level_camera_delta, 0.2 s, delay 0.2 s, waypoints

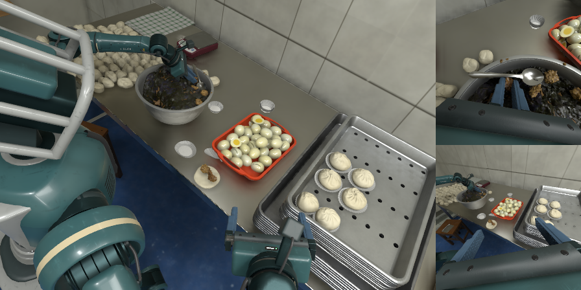R 150 467 232, 18 45 88, 98 -17 -12, 110. L -10 716 950, 61 76 22, 15 17 -97, 15. Base. Camera 1651, 10 76 64, 99 -12 0

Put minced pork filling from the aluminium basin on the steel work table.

R500500500 L498497498499501500499 B500500500
